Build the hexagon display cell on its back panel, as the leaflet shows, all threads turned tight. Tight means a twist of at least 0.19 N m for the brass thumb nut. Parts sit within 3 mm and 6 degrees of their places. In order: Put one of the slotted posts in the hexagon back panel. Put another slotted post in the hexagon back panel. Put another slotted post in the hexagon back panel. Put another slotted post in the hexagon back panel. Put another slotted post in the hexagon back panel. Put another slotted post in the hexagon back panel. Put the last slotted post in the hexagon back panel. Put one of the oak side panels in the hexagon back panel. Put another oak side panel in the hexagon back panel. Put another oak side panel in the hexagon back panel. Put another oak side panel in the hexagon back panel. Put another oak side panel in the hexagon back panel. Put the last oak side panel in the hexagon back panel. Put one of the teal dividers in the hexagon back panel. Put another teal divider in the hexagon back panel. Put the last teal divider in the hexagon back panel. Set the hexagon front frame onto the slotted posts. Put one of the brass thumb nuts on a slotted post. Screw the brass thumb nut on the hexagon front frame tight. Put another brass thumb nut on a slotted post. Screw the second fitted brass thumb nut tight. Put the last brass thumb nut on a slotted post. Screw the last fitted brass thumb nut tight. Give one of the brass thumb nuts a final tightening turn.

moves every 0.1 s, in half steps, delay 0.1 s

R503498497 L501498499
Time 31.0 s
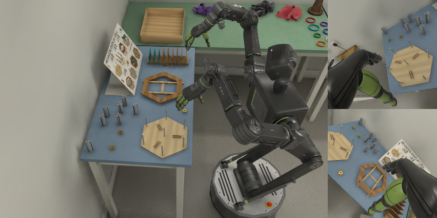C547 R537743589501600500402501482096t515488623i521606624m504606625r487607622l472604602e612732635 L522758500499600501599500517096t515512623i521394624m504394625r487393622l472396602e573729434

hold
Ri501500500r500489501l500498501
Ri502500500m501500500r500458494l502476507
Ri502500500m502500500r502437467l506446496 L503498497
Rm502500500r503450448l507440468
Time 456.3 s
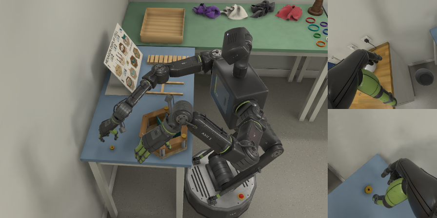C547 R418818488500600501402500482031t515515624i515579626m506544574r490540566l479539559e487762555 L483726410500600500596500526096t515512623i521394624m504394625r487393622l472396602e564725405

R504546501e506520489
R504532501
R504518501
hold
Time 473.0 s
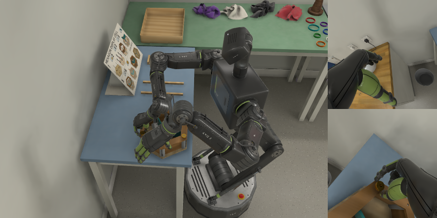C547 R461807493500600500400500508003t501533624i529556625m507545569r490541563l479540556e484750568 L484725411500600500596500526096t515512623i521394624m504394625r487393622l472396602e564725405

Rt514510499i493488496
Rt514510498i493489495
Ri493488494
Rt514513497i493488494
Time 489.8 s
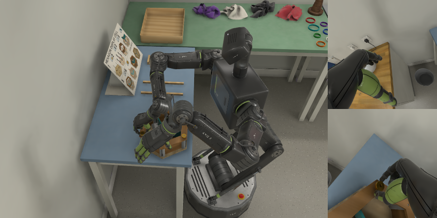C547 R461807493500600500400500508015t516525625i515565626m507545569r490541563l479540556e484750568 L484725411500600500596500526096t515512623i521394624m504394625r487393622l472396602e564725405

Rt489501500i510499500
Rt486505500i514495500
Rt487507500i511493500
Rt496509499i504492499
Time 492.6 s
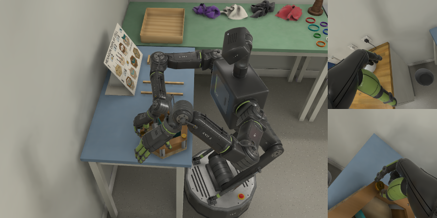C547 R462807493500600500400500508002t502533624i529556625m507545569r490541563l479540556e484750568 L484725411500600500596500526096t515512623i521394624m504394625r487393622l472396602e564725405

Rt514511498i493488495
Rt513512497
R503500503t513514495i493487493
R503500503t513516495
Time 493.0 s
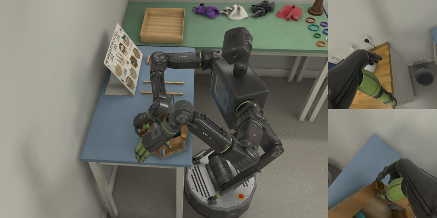C547 R461807493500600500400500508008t507529625i524559626m507545569r490541563l479540556e484750568 L483725411500600500596500526096t515512623i521394624m504394625r487393622l472396602e564725405

Rt513517495i495485494
Rt510518494i497484494
Rt509518494
Rt501498499i498501499
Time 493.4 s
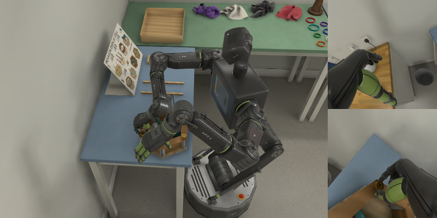C547 R461807493500600500400500508011t516528625i516562626m507545569r490541563l479540556e484750568 L484725411500600500596500526096t515512623i521394624m504394625r487393622l472396602e564725405

Rt498495500i500504500
Ri501504500
Rt494498500i506502500
Rt488502500i511498500
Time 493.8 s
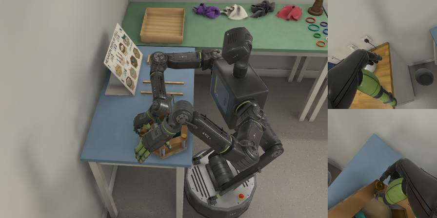C547 R462807493500600500400500508017t515523625i516566626m507545569r490541563l479540556e484750568 L484725410500600500596500526096t515512623i521394624m504394625r487393622l472396602e564725405

Rt485506500i513494500
Rt489508500i510493500
Rt498510499i503491499
Rt507513499i495487497
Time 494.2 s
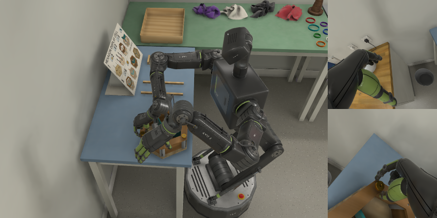C547 R462807493500600500400500508006t500531625i531559625m507545569r490541563l479540556e484750568 L484725411500600500596500526096t515512623i521394624m504394625r487393622l472396602e564725405

Rt512515498i491484495
Rt514510499i493488496
hold
Rt514510498i494488495
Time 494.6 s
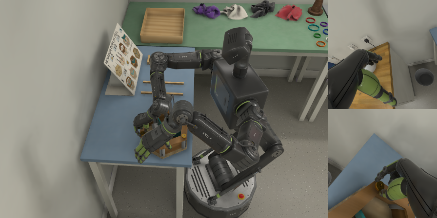C547 R461807493500600500400500508003t503532625i528557626m507545569r490541563l479540556e484750568 L484725410500600500596500526096t515512623i521394624m504394625r487393622l472396602e564725405

Rt514512497i493488494
Rt514513496
Rt513515495i494486493
Ri495485494
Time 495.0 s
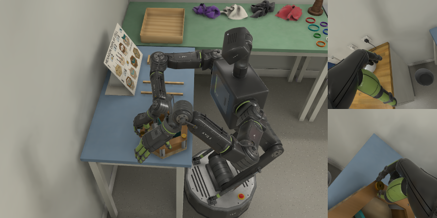C547 R461807493500600500400500508009t508529625i524560626m507545569r490541563l479540556e484750568 L483725411500600500596500526096t515512623i521394624m504394625r487393622l472396602e564725405

Rt511517495i495484494
Rt509518494
Rt503500499i496501499
Rt500497499i498503499
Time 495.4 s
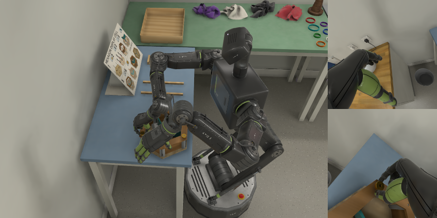C547 R461807493500600500400500508011t515527625i516562626m507545569r490541563l479540556e484750568 L484725411500600500596500526096t515512623i521394624m504394625r487393622l472396602e564725405

Rt499496500i499504500
Rt496497500i503503500
Rt491500500i509500500
Rt486504500i513496500
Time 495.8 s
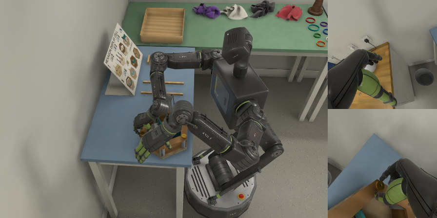C547 R462807493500600500400500508017t513523625i517567626m507545569r490541563l479540556e484750568 L484725410500600500596500526096t515512623i521394624m504394625r487393622l472396602e564725405

Rt487507500i513493500
Rt494509500i506492500
Rt504512499i498488498
Rt511515498i492484495
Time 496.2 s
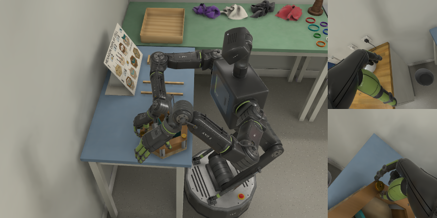C547 R461807493500600500400500508006t500531625i531559626m507545569r490541563l479540556e484750568 L484725411500600500596500526096t515512623i521394624m504394625r487393622l472396602e564725405

Rt512515497i491485494
Rt514510499i493488495
Ri493488495
Rt515511498i494488495
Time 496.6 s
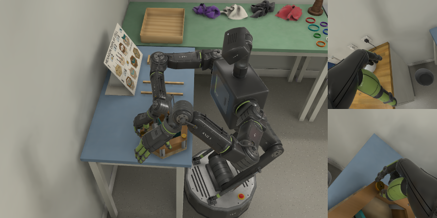C547 R461807493500600500400500508004t503532625i527557626m507545569r490541563l479540556e484750568 L484725410500600501596500526096t515512623i521394624m504394625r487393622l472396602e564725405

Rt514512496i493488494
Rt514514495
Ri495485494
Rt511517495
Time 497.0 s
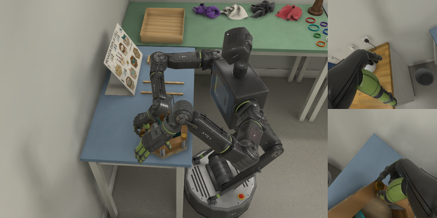C547 R461807493500600500400500508010t510528625i520561626m507545569r490541563l479540556e484750568 L483725411500600500596500526096t515512623i521394624m504394625r487393622l472396602e564725405

Ri498484494
Rt508518494
Rt502498499i498502499
Rt501495499i499505499
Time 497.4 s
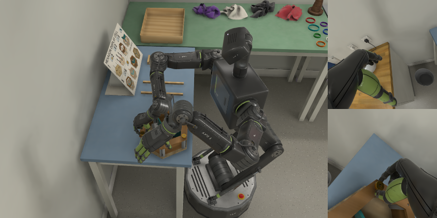C547 R461807493500600500400500508011t515527625i517563626m507545569r490541563l479540556e484750568 L484725411500600500596500526096t515512623i521394624m504394625r487393622l472396602e564725405

Rt499496500i501504500
Rt493498500i506501500
Rt487503500i511497500
Rt485507500i513493500
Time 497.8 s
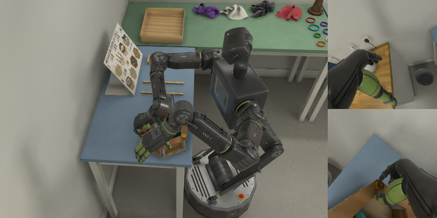C547 R462807493500600500400500508017t511523624i520566626m507545569r490541563l479540556e484750568 L484725410500600501596500526096t515512623i521394624m504394625r487393622l472396602e564725405

Rt491508500i509492500
Rt500510500i501490499
Rt509514499i494486496
Rt512515498i491484495
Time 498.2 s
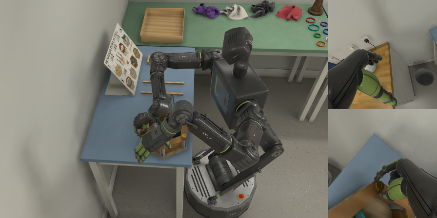C547 R461807493500600500400500508003t501533625i530556625m507545569r490541563l479540556e484750568 L484725411500600500596500526096t515512623i521394624m504394625r487393622l472396602e564725405

Rt514510499i493488496
Ri493489495
Rt514510497i493488494
Rt513512497
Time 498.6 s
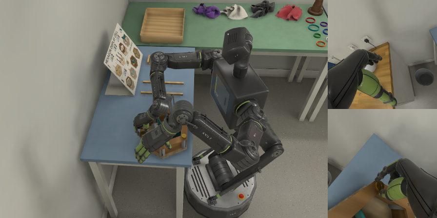C547 R461807493500600500400500508006t505531625i526558626m507545569r490541563l479540556e484750568 L484725411500600500596500526096t515512623i521394624m504394625r487393622l472396602e564725405

Rt513514496i493487494
Rt513515495
Rt512517495i495485494
Rt510518494
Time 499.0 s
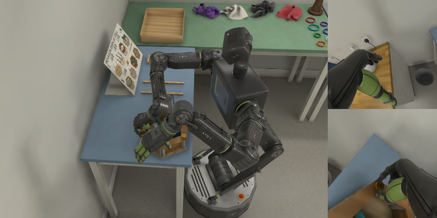C547 R461807493500600500400500508011t511528625i520561626m507545569r490541563l479540556e484750568 L484725411500600500596500526096t515512623i521394624m504394625r487393622l472396602e564725405

Rt508518494i499483494
Rt501499499i498501499
Rt499496499i498504499
Ri500504500
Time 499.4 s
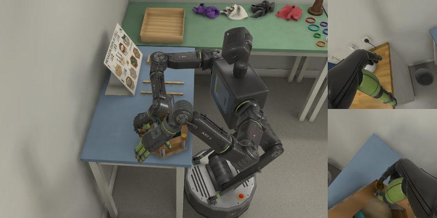C547 R461807493500600500400500508013t516526625i516564626m507545569r490541563l479540556e484750568 L483725411500600500596500526096t515512623i521394624m504394625r487393622l472396602e564725405

Rt495498500i504502500
Rt489501500i510499500
Rt486505500i514495500
Rt488507500i512493500
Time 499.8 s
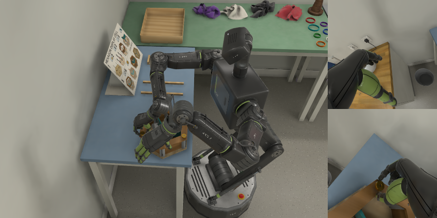C547 R462807493500600500400500508015t505525624i526565626m507545569r490541563l479540556e484750568 L484725411500600500596500526096t515512623i521394624m504394625r487393622l472396602e564725405

Rt496509500i504492499
Rt506512499i496488497
Rt512516498i491484495
Rt514510499i492488496
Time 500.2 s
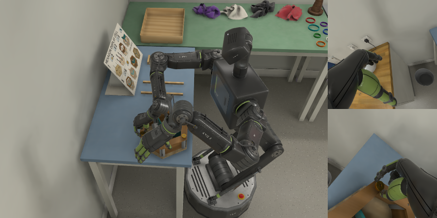C547 R462807493500600500400500508002t501533624i529556625m507545569r490541563l479540556e484750568 L484725411500600500596500526096t515512623i521394624m504394625r487393622l472396602e564725405

hold
Rt514510498
Rt513512497
R503500503t513514496i494487494
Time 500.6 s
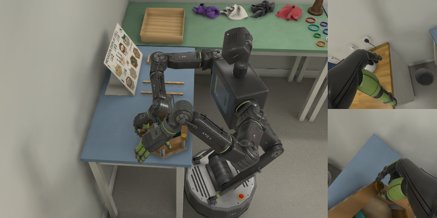C547 R461807493500600500400500508006t505530625i526558626m507545569r490541563l479540556e484750568 L483725411500600500596500526096t515512623i521394624m504394625r487393622l472396602e564725405

Rt514515495
Ri494486493
Rt512517495
Ri498483494
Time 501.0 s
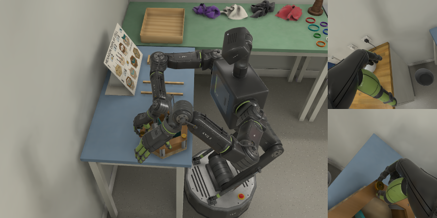C547 R461807493500600500400500508011t512528625i519562626m507545569r490541563l479540556e484750568 L484725411500600500596500526096t515512623i521394624m504394625r487393622l472396602e564725405

Rt502500500i497500500
Rt500497499i498503500
Rt500495499i499504499
Rt497497499i502502499
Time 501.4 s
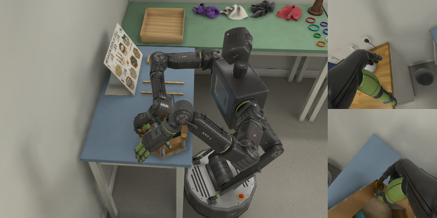C547 R462807493500600500400500508015t515525625i516565626m507545569r490541563l479540556e484750568 L484725411500600500596500526096t515512623i521394624m504394625r487393622l472396602e564725405

Rt492499500i508500500
Rt487504500i513496500
Rt486507500i513493500
Rt492508500i507492500
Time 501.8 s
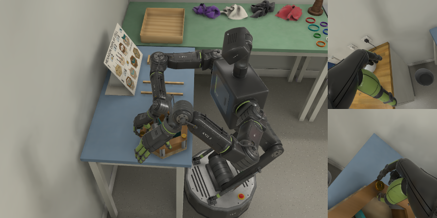C547 R462808493500600500400500508014t505525624i527564625m507545569r490541563l479540556e484750568 L484725411500600500596500526096t515512623i521394624m504394625r487393622l472396602e564725405

Rt502511500i499490499
Rt510515499i492486496
Rt512515497i491484494
Rt514510499i493488496
